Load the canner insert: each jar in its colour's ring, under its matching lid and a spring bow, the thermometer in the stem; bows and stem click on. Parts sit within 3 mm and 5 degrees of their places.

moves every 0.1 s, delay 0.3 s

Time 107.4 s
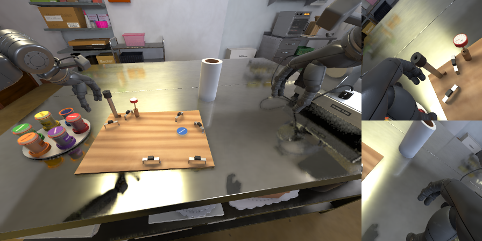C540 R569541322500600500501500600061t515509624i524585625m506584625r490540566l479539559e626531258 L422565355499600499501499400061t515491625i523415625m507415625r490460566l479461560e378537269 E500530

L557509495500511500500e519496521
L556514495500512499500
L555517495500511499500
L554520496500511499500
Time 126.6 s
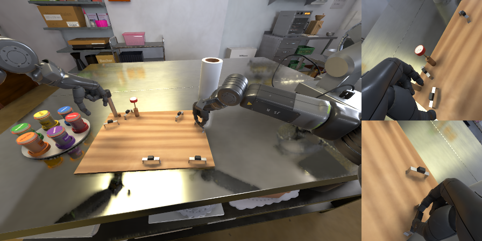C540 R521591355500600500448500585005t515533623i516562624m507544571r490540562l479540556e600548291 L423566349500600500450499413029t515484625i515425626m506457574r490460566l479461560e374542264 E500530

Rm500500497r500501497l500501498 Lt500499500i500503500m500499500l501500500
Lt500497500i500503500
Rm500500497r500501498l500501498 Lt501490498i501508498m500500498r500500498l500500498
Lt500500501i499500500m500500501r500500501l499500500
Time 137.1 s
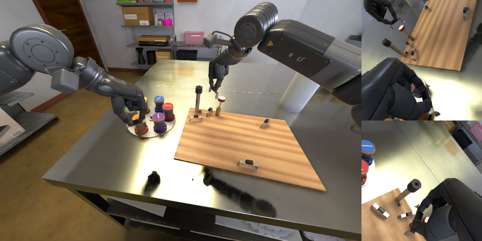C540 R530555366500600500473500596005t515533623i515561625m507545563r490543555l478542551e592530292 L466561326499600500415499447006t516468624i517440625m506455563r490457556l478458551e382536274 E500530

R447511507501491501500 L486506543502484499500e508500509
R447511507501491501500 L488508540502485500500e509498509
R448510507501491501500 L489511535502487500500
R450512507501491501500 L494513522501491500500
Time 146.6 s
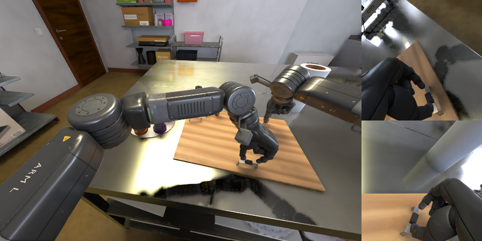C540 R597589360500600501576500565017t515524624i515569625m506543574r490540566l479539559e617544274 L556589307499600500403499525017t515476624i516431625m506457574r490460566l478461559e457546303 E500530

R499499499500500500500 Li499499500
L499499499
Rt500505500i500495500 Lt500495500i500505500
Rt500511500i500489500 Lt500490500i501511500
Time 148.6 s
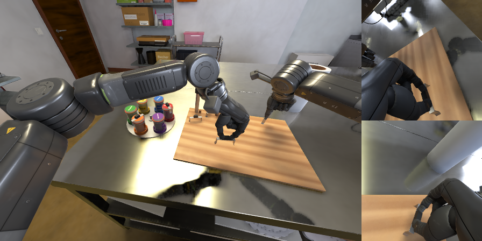C540 R594579360500600501573500568005t515532623i516561625m506544565r491541557l479541552e615538275 L532571321500600500400500500005t516468624i516439625m507456565r491459558l479459552e432534302 E500530

R445495496500482500500 L450494526500486500500
R444496496500481500500 L449496527500485500500
R445496496500481501500 L449498526500485501500e471501488
R444496496500481501500 L448499526500485501500e472501487
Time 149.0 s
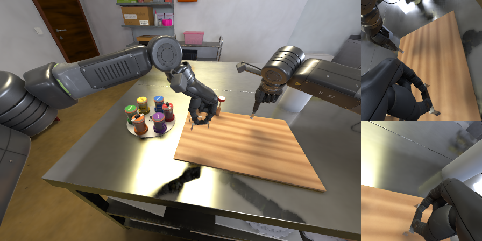C540 R573574359500600500555500583005t515532623i516561625m506545563r490542556l478542551e611535279 L512565332500600500402500480005t516468624i516439625m507455563r490458556l478458551e417532297 E500530

R444496496500482501500 L449498526500485500500e475500487
R444497496500482500500 L449499527500485500500
R445496497500482500500 L449499527500485500500
R445496497500481500500 L449501527500485501500
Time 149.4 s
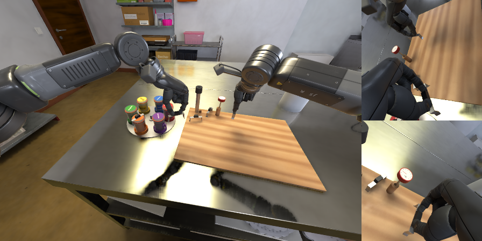C540 R551573358500600500531500595005t515532623i516561625m506545563r490542556l478542551e604534285 L491565343499600499408499460005t516468624i516439625m507455563r490457556l478458551e405533292 E500530

R445496496500481501500 L450502526500486501500
R446496496501482501500 L450504526500486501500e487503491
R446496496501482501500 L451506526501485500500e488504492
R446496496500482500500 L452507525501486500500e490504493
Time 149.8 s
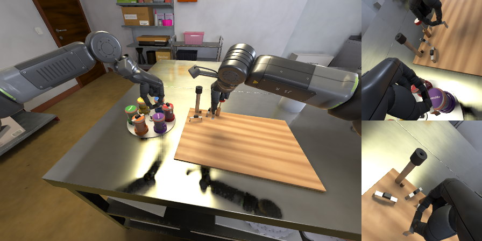C540 R528572357500600500506500600005t515532623i516561625m506545563r490542556l478542551e593533292 L471566355499600499419499441005t516468624i516439625m507455563r490457556l478458551e398535288 E500530

R446496496500482500500 L459507521500488501500
R446497496500482501500 L469506515500491501500
R447496496501482501500 L482503509501494501500
R449496496501482501500 L493500504501497500500
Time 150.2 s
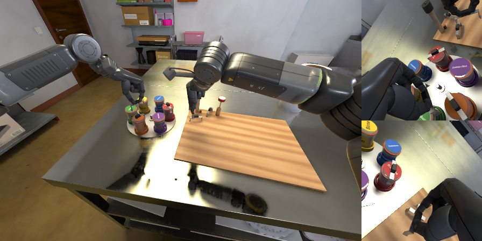C540 R506571356500600500480500598005t515532623i516561625m506545563r490542556l478542551e580533298 L451568365500600499432499426005t515468624i516439625m507455563r490457556l478458551e393537285 E500530

R457496496500485501500 L499499500
R467497497500488501500
R481498498501493501500
R492498498
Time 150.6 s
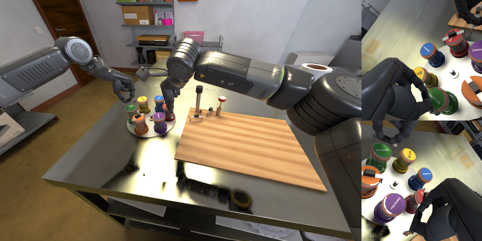C540 R484570355500600500456500590005t515532623i516561625m506545563r490542556l478542551e566534301 L444570369500600499438499422005t515468624i516439625m507455563r490457556l478458551e393537284 E500530

hold
R501499499500500500500 L502498499
hold
R501499499
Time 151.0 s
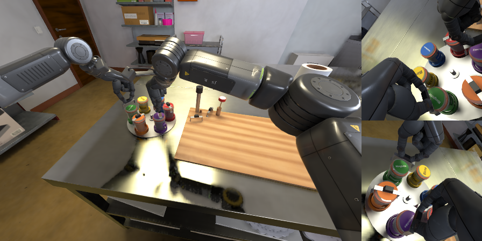C540 R477569355499600500448499586005t515532623i516561625m506545563r490542556l478542551e562534301 L444570369500600499438499422005t515468624i516439625m507455563r490457556l478458551e393537284 E500530

hold
hold
R502499499 L502498498
R503499499 L503498498
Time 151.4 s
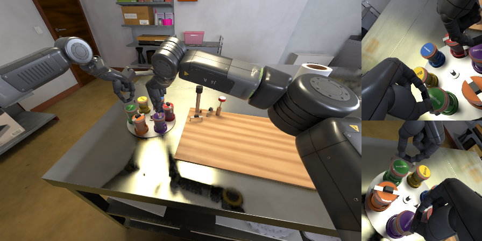C540 R477569355499600500448499586005t515532623i516561625m506545563r490542556l478542551e562534301 L444570369500600499438499422005t515468624i516439625m507455563r490457556l478458551e393537284 E500530

hold
hold
hold
R502502499 L501501499501500500500
R503506499 L501504499
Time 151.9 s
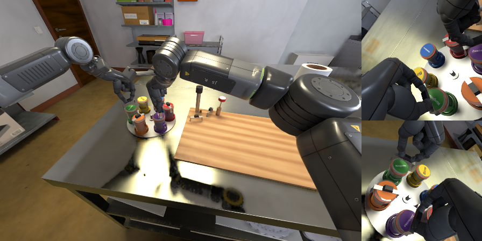C540 R477570355499600500448499586005t515532623i516561625m506545563r490542556l478542551e562534301 L445570369500600499438499422005t515468624i516439625m507455563r490457556l478458551e393537284 E500530

R503510499 L501509499501500501500
R502513499 L501512499
R501514499 L501514499501500500500t502486496
R501513499 L501514499
R501511499 L501512499
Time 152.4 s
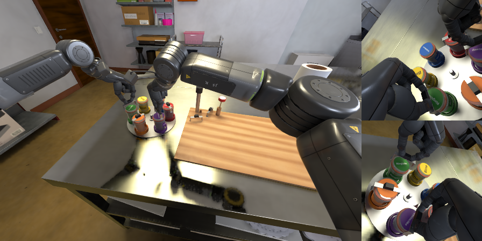C540 R478573355499600500448499586005t515532623i516561625m506545563r490542556l478542551e563536302 L445573369499600500438499422005t515468624i516439625m507455563r490457556l478458551e392539284 E500530

R501510499 L501509499
R501511498 L501511499
R501514499 L500514499
R501515500 L499515500
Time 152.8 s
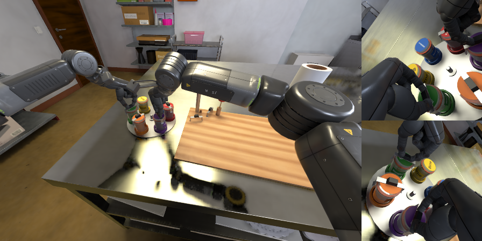C540 R478577355499600501449499586005t515532623i516561625m506545563r490542556l478542551e564538302 L445577369500600501438501422005t516467624i516439625m507455563r490457556l478458551e391541284 E500530

hold
hold
R501509500 L499509501
R501504500 L499504501e500497499
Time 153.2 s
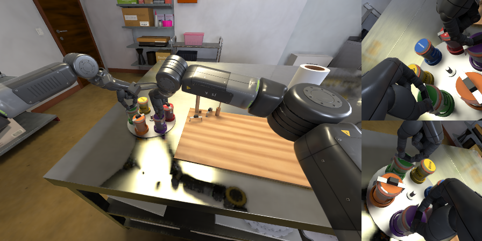C540 R477578356498600502449498586005t515533623i516562625m506545563r490542556l478542551e563540304 L445578371500600502438502422005t516467624i516439625m507455563r490457556l478458551e391542286 E500530

R501499500 L500499501
R501495500 L500495500
R501494499 L500494498
hold
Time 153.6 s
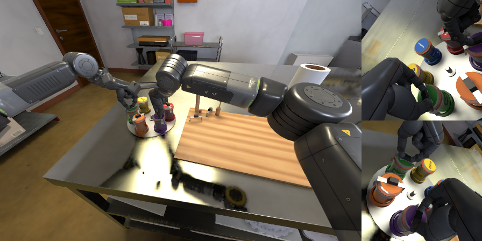C540 R478578355499600500448499586005t515533623i516561625m506545563r490542556l478542551e563539303 L445578370500600501438501422005t516467624i516439625m507455563r490457556l478458551e391541285 E500530

Lt500487495i502514495
hold
hold
hold
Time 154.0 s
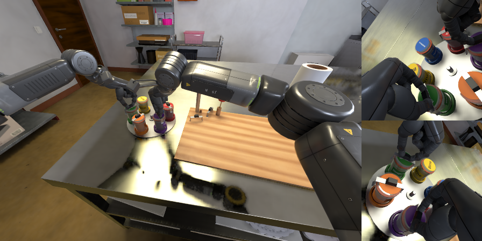C540 R478577354499600500448500586005t515533623i516561625m506545563r490542556l478542551e564538302 L445577369499600501438500422005t516467624i516439625m507455563r490457556l478458551e391540283 E500530

hold
R501501499t500508498i501492498r500501500 L502501498t501492498i501508498
R501503499t500501500i500499500r500501500 L503502497t500499500i500501500
Rt500499500i500501500r500499500 Lt500501500i500499500
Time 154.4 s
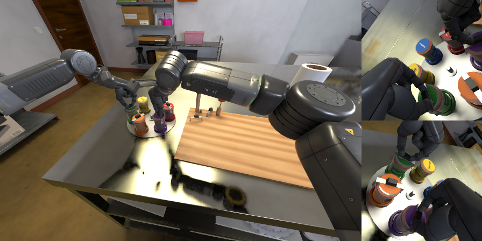C540 R478577355499600500449499586005t515533623i516561625m506545563r490542556l478542551e564538302 L445577369499600501438500422005t515467623i516439625m507455563r490457556l478458551e391540283 E500530

Rt500499500i500501500r500499500 Lt500501500i500499500
R501499499t500498500i500502500 L501499499t500502500i500498500
R500496499t500498500i500502500 L501497499t500502500i500498500
R501487499t500497500i500503500 L500489500t500505500i500495500m500501503r500501502l500501501
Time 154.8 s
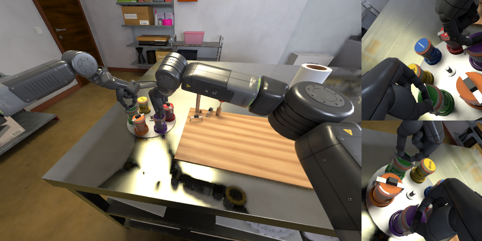C540 R478577355499600500448499586008t515531624i515563625m506545563r490542556l478542551e564538302 L445577369499600501438500422008t515469624i516437625m507455563r490457556l478458551e391541284 E500530

R504477499t500496500i500503500m500498503r500500503l500499501 L499480499t500505500m500501506r500501504l501503503
R518474499500503500500t500496500i500503500m500498505r500499504l501498505 L496471494500499500500i499496500r500503505l501502505
R534477500500506500500m500500506l500499504 L493467486500497500500m500500506r500501506l500500504
R548485502500508500500t500498500m500500506r500499506l500499502 L487467476500495500500m500500502l500500503
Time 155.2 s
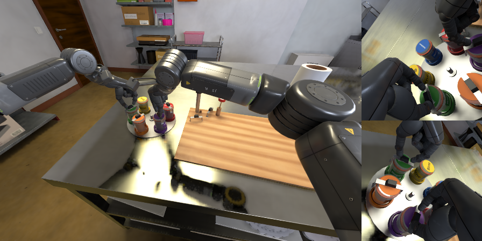C540 R478573355499600500448499586012t515528624i515567625m506544564r490541557l478541551e563536302 L445574369499600501438500422014t515473624i516433625m507456566r490458558l478460553e392539284 E500530

R555493502500509500500i499501500m500500505l500500502 L482472468499493500500t500501501m500500502r500499503e480488477
R558497502499510500500t500499501r500500504 L479474465499493500500m499500502r500500502l500500502e479490473
R557497502499510500500m500500502r500500502 L481476467499493500500r500500502e482492475
R556498503500509500500m500501502l500500502e536499486 L485483474499495500500m500500502l500500502
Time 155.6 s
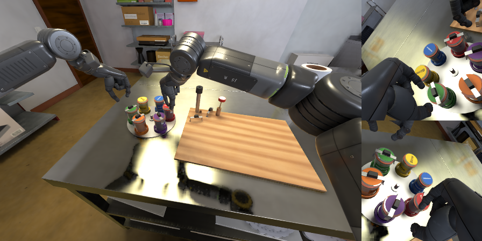C540 R495567356499600501457499591016t515525624i515569625m506543571r490540564l478540556e576533299 L439562361500600501443500418017t515475624i515430625m507456570r490459564l478461557e386535277 E500530

R554497503500509499500 L490487482499496500500m500500502
R544497502500508499500 L496492490m500500502l501500501
R531499500500506500500l501500501
R516499500
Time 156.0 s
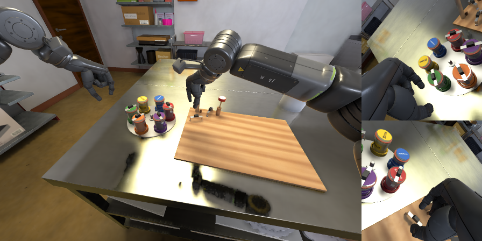C540 R517566357499600501470499595017t515524625i515570625m506544574r490540566l478540558e592533293 L432554350500600500450500414017t514476625i515430625m506457573r490459566l478461559e380532268 E500530

hold
hold
hold
hold
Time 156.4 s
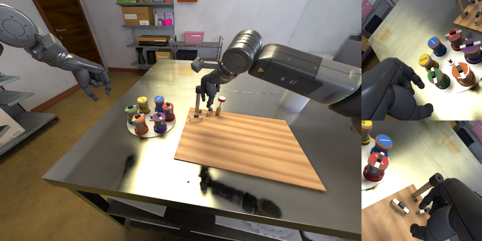C540 R526566357499600501475499597017t515524625i515570625m506544574r490540566l479540559e597533290 L432553349500600499450499413017t514476625i515430625m506457574r490459566l479461560e379532268 E500530

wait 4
Rt500499500i500502501m500500501
Rt500491501i500511502m499501510
Rt500478502i504523502m498509532
Rt500470499i504528499m499536547
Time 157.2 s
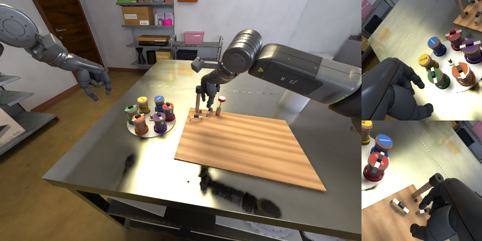C540 R526566357499600500475499597018t515524625i515570625m506544574r490540566l479540559e597533290 L432554349500600499450499413017t514476625i515430625m506457574r490459566l479461560e379532268 E500530

Rt501473497i506522497m499558538
Ri506513497m502546517
Rm502527501
Rm501511499
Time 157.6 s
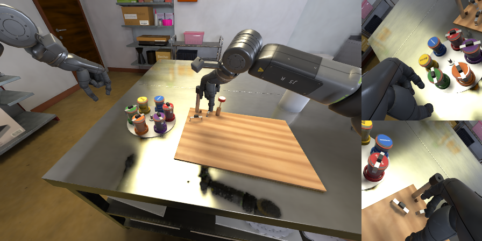C540 R526566357499600500475499597079t515495625i519600626m504577623r490540566l479540559e597533290 L432554349500600499450499413017t514476625i515430625m506457574r490459566l479461560e379532268 E500530

hold
hold
Rm500501500
R500498503500501500500t500510501i500495501m500494500
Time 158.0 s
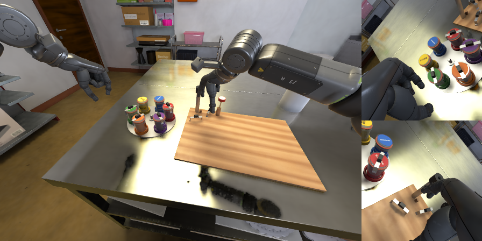C540 R526566357499600500475499597096t515488623i524606624m506606625r490540566l479540559e597533290 L432554349500600499450499413017t514476625i515430625m506457574r490459566l479461560e379532268 E500530

R499495510500502500500t500515501i500489501m500488500
R498490519500504500500t499515501i500488501m500488500
R497485529500507500500t499513500i500489500m500488500
R496482536500509500500t500513500i500489500m500488500
R495480540500509500500t500514500i500489500m500488500
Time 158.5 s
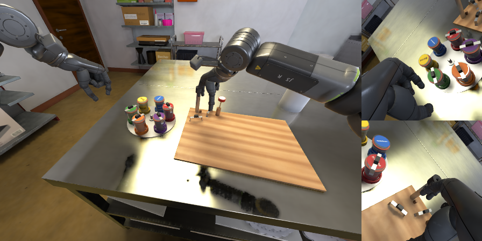C540 R525564362499600500478500598078t515502624i523595626m506595625r490540566l479540559e594533292 L432554349500600499450499413017t514476625i515430625m506457574r490459566l479461560e379532268 E500530

R495480541501509500500t500506500i500489500m500488500
R495482541501509500500t500503500i500490500m500494500
R497491533501508499500t500502500i500495500m500495500
R498503519501505499500i500496500m500497500
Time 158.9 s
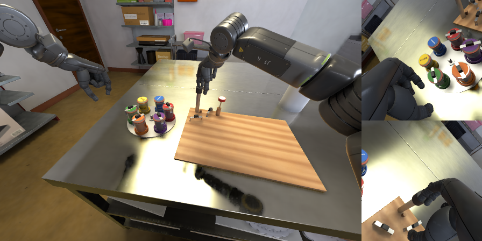C540 R523557378499600499490500600049t515516624i523581626m506580625r490540566l479540559e578529297 L432554349500600499450499413017t514476625i515430625m506457574r490459566l479461560e379532268 E500530

R500509508t500499500i500498500m500499500
R502506502501501501500t500505499i500495499m500497499r500500499
Rt500501500i500499500m501500500r500500501
Rt500507499i500497499m500497499r500500499
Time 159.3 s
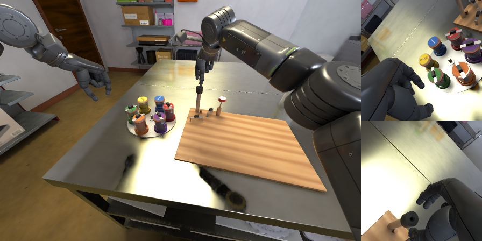C540 R522557387500600500498500600042t515517624i523574626m506575625r490540566l479540559e566529299 L432554349500600499450499413017t514476625i515430625m506457574r490459566l479461560e380532268 E500530

Rt500500501i500502500m500500501r500500501
Rt500499500 L500499499
R500504498
R501510497t500499500
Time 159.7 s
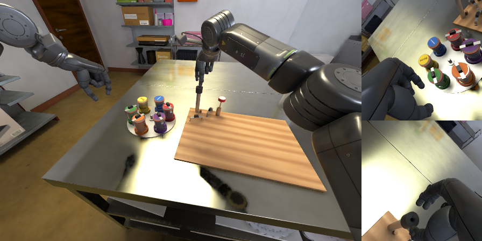C540 R522557388499600500498500600036t515522624i523572625m506573625r490540566l479540559e566529300 L432553349500600499450499413017t514476625i515430625m506457574r490459566l479461560e379532268 E500530

R501515498
R501516498500500500500
R501515498
R501512498
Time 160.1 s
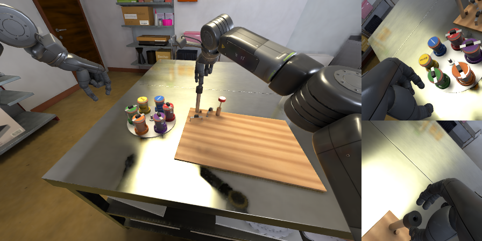C540 R522561387499600500498500600040t515519624i523574625m506574626r490540566l479540559e568531300 L432554349500600499450499413017t514476625i515430625m506457574r490459566l479461560e379532268 E500530

R501507499
hold
hold
hold
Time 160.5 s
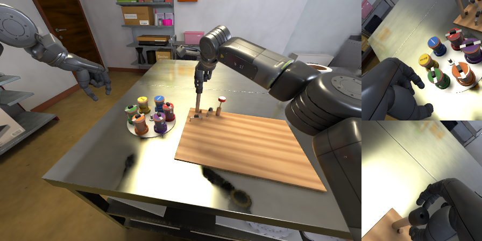C540 R522566387499600500498500600040t515520624i523574625m506574626r490540566l479540559e570534300 L432554349500600499450499413017t514476625i515430625m506457574r490459566l479461560e379532268 E500530

Rt500505500i500496500m500494500
Rt500511500i500490500m500489500
Rt500512500i500489500m500487499
Rt500511500i500489500m500494499
Rt500506498i500501499m500497498r500500499
Rt501514495i499499498m500494496r500500497l500500498
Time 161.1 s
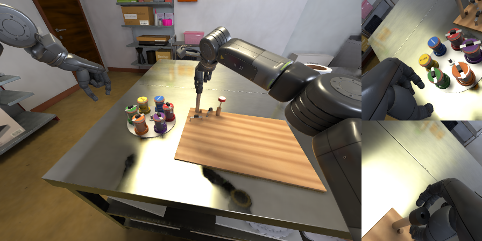C540 R522566387499600500498500600027t515526625i523567625m506567626r490540566l479540559e570534300 L432554349500600499450499413017t514476625i515430625m506457574r490459566l479461560e379532268 E500530

Rt502515495i499498498m500492496
Rt501512496i499496499r500500497l501500497
R501495498t501513497i499494499m499489497r500500497
R501487498r500500497l501500498
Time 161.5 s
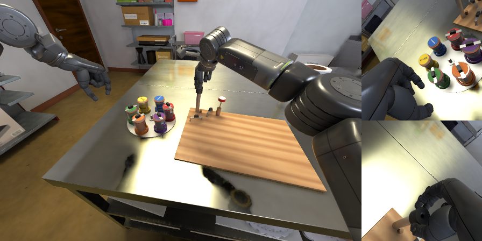C540 R522567387499600500498500600024t515528624i523566625m506568625r490540565l479540558e570534300 L432554349500600499450499413017t514476625i515430625m506457574r490459566l479461560e379532268 E500530

R503477497t500513497m500490497r500500497l500500498
R507468493
R515465485t500515496r500500497l500500498
R525469475t500517495i500494498m500490496r500501497l500501498
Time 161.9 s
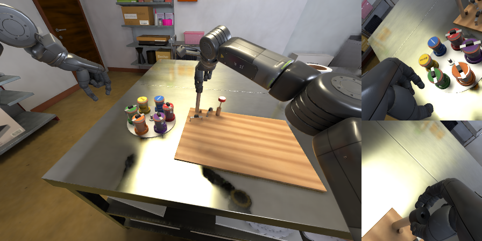C540 R522564387499600500498500600024t516527624i523565625m506566626r490540561l479540555e569532300 L432554349500600499450499413017t514476625i515430625m506457574r490459566l479461560e379532268 E500530

R533473468500501500500t500519494i499493498m499489496l500501498
R536475465t500520494i499493498m499488496
R535475465r499501499l500501499
R534476465499501500500m500488495
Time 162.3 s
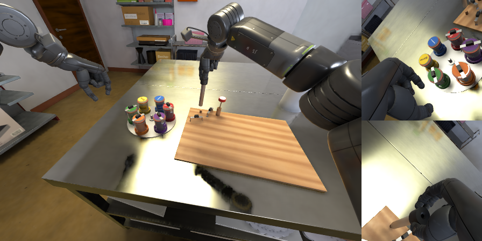C540 R529551380500600500498500600024t515527624i524565625m507567626r490540558l479540553e580526295 L432554349500600499450499413017t514476625i515430625m506457574r490459566l479461560e380532268 E500530

R534476465
R534475465r500502499
R534475466
R534476467500501500500
